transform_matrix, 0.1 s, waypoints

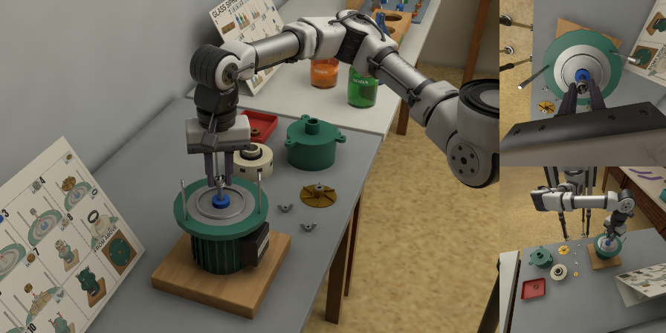R 684 142 229, 1 1 -100, 86 51 1, 22. Base. Camera 296 899 845, 33 -75 -57, -92 -39 -1
matrix: -0.507 0.862 0.005 0.684 0.862 0.507 0.009 0.142 0.006 0.009 -1.000 0.229; gripper: 0.022
base: 0.000 0.000 0.000

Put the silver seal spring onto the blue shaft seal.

matrix: -0.499 0.866 0.005 0.683 0.866 0.499 0.009 0.142 0.005 0.009 -1.000 0.215; gripper: 0.000
